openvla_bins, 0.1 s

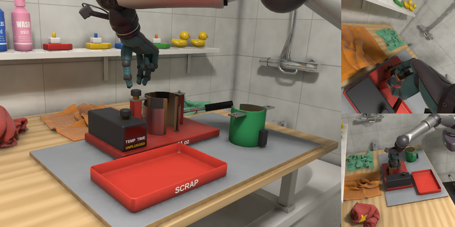R -91 -85 837, -3 96 26, 47 -22 86, 42, tips 15 18 124, 24 75 125, 6 75 125, -10 40 66, -21 39 59. Camera 324, 4 -96 -26

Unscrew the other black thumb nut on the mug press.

128 130 129 128 128 128 106 128 130 128 128 126 128 128 126 128 128 128 128 128 128 128
